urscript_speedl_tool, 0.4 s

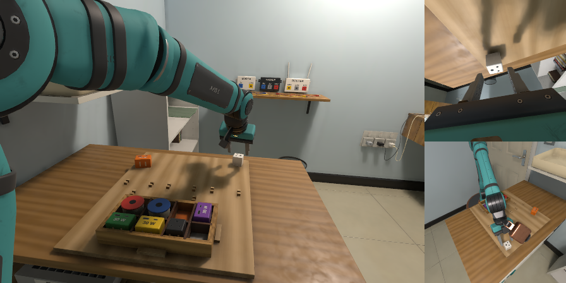R 104 326 731, 16 87 47, -95 0 31, 53. Camera 402, 1 37 93, 100 -3 0

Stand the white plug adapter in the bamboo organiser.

speedl(in_tool([0.000, 0.004, 0.038, 0.01, 0.00, 0.02]), a=5)
rq_move(132)
